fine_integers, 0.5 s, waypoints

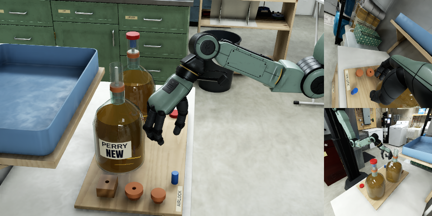R 643 132 177, 2 -2 -100, 79 62 0, 45, tips 19 24 148, 31 88 150, 8 88 150, -14 48 80. Base. Camera 649 986 780, 1 -85 -52, -100 -3 2
64320,13183,17719,13613,28023,-135,4501,1931,2382,14840,3071,8792,14994,782,8793,14957,-1360,4847,7969,0,0,0

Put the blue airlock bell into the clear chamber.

61569,14620,8678,17722,25929,-25,4489,1936,2487,14840,3070,8640,14995,781,8691,14959,-1359,4847,7979,6,0,0
